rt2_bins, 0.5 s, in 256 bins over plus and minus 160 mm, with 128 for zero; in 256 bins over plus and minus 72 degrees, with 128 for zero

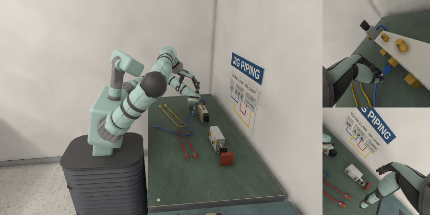R 472 -24 401, 0 0 -100, 100 0 0, 81, tips 13 -10 103, 18 89 104, 3 90 105. L 575 360 47, 0 0 -100, 1 -100 0, 2, tips 12 -29 106, 18 -44 106, 4 -44 107. Base. Camera 308 -986 781, 2 90 -44, 100 -5 -5

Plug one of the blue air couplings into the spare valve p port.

0 127 128 128 128 128 128 0 128 128 128 128 128 128 128 128 128 140 128 131 128 128 128 254 132 99 111 126 147 116 128 137 122 128 128 128
